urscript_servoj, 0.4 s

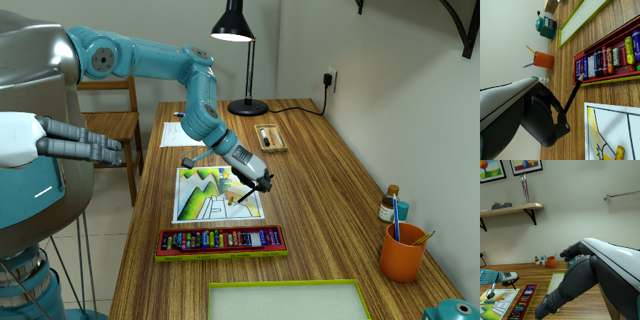R joints 74 37 -35 108 -86 66 -136, 487 -47 384, -30 74 -60, 86 49 17, 96, tips 15 -12 123, 21 106 124, 4 106 125. L joints 2 76 -16 134 17 -82 48, 402 440 74, -6 48 -87, -100 -9 2, 0, tips 18 -36 106, 19 -53 108, 6 -44 65. Torso joints 240. Camera 896 -234 591, -56 69 -47, 77 63 1
servoj([1.2832, 0.6470, -0.6070, 1.8929, -1.4931, 1.1460, -2.3783]) # right
rq_move(0) # right
set_thumb([0.015, -0.012, 0.123]) # right
set_index([0.021, 0.106, 0.124]) # right
set_middle([0.004, 0.106, 0.125]) # right
servoj([0.0346, 1.3211, -0.2803, 2.3361, 0.2951, -1.4238, 0.8417]) # left
rq_move(255) # left
set_thumb([0.018, -0.036, 0.106]) # left
set_index([0.019, -0.053, 0.108]) # left
set_middle([0.006, -0.044, 0.065]) # left
set_torso([0.240])

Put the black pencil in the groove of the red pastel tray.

servoj([0.0462, 1.3417, -0.3176, 2.3926, 0.2952, -1.2419, 0.6836]) # left
set_thumb([0.018, -0.040, 0.104]) # left
set_index([0.020, -0.050, 0.106]) # left
